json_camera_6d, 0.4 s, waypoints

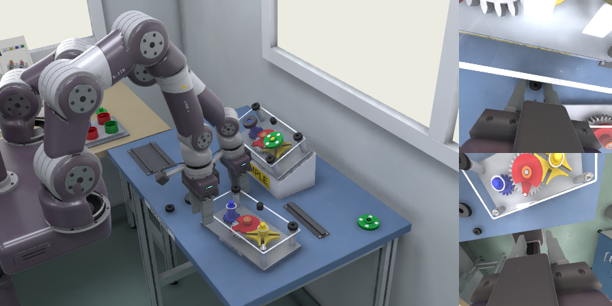R -66 146 1397, 5 84 54, 51 44 -73, 42. L 31 96 1660, 17 79 58, 51 43 -74, 38. Base. Camera 998, -4 -84 -54
{"right": {"position": [-0.066, 0.146, 1.397], "rotation": [0.856, -0.312, 0.412, 0.515, 0.442, -0.735], "gripper": 0.042}, "left": {"position": [0.031, 0.096, 1.660], "rotation": [0.841, -0.426, 0.333, 0.513, 0.433, -0.741], "gripper": 0.038}, "base": [0.000, 0.000, 0.000]}

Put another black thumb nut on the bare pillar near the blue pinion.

{"right": {"position": [-0.066, 0.146, 1.397], "rotation": [0.856, -0.312, 0.412, 0.514, 0.442, -0.735], "gripper": 0.042}, "left": {"position": [0.033, 0.104, 1.666], "rotation": [0.841, -0.427, 0.332, 0.512, 0.433, -0.742], "gripper": 0.038}, "base": [0.000, 0.000, 0.000]}
